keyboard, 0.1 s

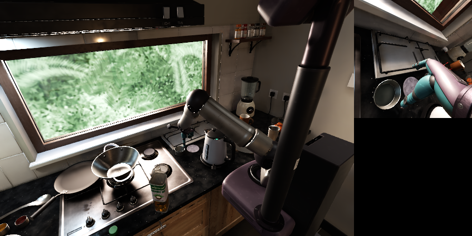R 26 714 1019, 0 100 3, 22 -3 98, 96, tips 15 -13 123, 24 104 125, 6 107 125, -10 40 66, -22 40 60. Base. Camera 790, -2 46 89, 100 5 0

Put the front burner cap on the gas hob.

> d11 f1 w1 e2
